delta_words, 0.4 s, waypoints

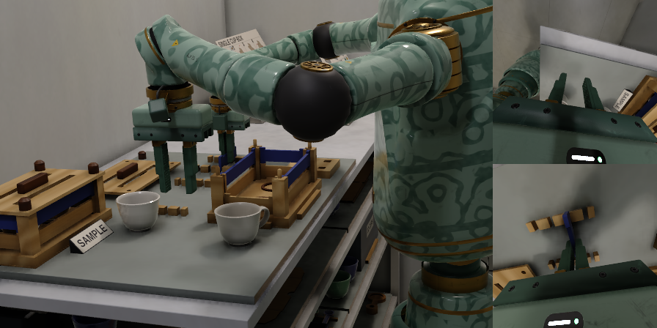R -68 457 1786, 1 100 0, 95 0 -32, 5. L -119 320 1096, 1 100 1, -95 1 33, 32. Base. Camera 500, -1 26 97, 100 5 0

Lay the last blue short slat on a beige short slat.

R right 3 up 62 near 30 ccw 7 close 5 L right 0 B500500500
